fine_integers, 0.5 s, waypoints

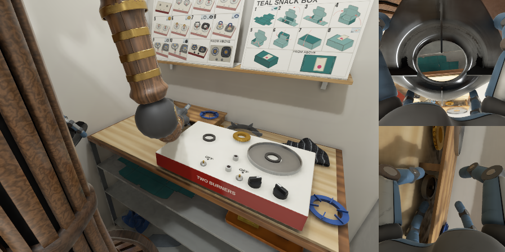R 680 -275 872, 95 11 -29, 29 -68 68, 105, tips 0 -62 179, 62 0 179, 0 63 178, -63 0 179. L 219 166 947, 14 -10 -98, -17 98 -12, 195, tips 0 126 167, 127 0 167, 0 -127 167, -127 0 167. Base. Camera -374 -473 1362, 88 11 -47, 12 -99 -1
68038,-27538,87195,20295,9849,15739,10535,0,-6243,17874,6218,-10,17863,-27,6252,17846,-6254,45,17853,21944,16557,94666,-2693,29921,-1715,19540,0,12638,16719,12662,29,16739,14,-12685,16746,-12682,19,16744,0,0,0

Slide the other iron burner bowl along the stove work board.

69626,-28366,87211,20311,9833,15735,10567,0,-6267,17878,6252,-10,17868,-26,6286,17850,-6292,43,17858,21861,16564,94775,-2696,29928,-1737,19540,-500,8437,17820,6054,23,18043,102,-6082,17948,-6480,-81,17946,9,18,2
